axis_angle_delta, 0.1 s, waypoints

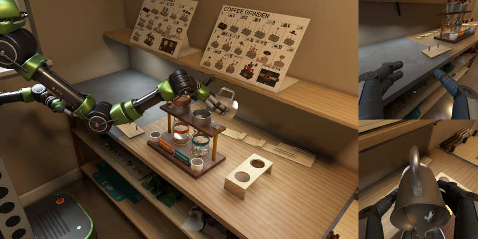R 682 -657 1074, 62 -48 -62, -59 -81 3, 70, tips 0 -43 145, 12 45 147, -12 43 147. L 359 -6 906, 81 -52 -28, -58 -80 -17, 62, tips 0 40 146, 12 -39 146, -12 -39 146. Base. Camera -130 -1288 1623, 58 63 -52, 74 -67 0

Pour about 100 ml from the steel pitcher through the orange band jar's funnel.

right position: -0.1 0.0 0.2; rotation: -0.71 -0.71 0.01 1.3; gripper: 5.6; thumb: 0.0 3.4 -0.9; index: 0.0 -2.9 -0.5; middle: 0.0 -2.9 -0.5
left position: 0.0 0.1 0.0; rotation: -0.71 0.70 0.10 0.2; gripper: 6.3; thumb: 0.0 0.0 0.0; index: 0.0 -0.1 0.0; middle: 0.0 0.0 0.0
base: 0.0 0.0 0.0
